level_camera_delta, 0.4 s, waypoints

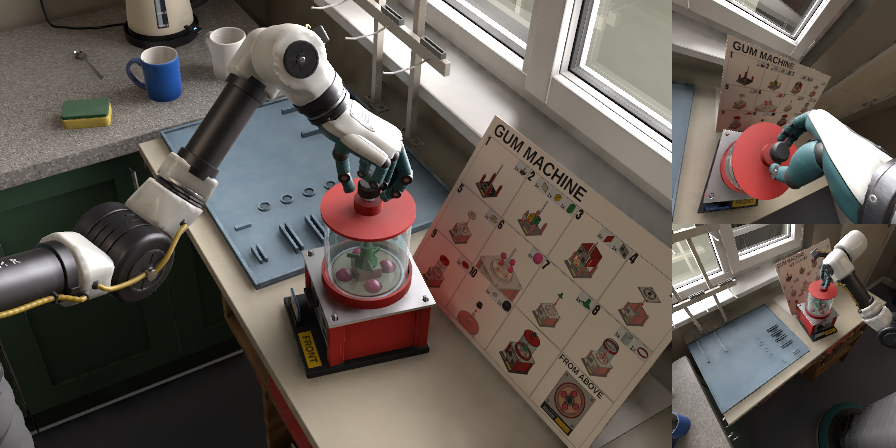R 46 687 856, -3 100 1, 99 3 -12, 35, tips 15 21 124, 23 71 126, 6 70 125, -10 42 58, -22 42 51. Base. Camera 969, 0 66 75, 100 0 0

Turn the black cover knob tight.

R502499500503401498501t499500500i501501500m500502500r500498507l500498507 B500500500
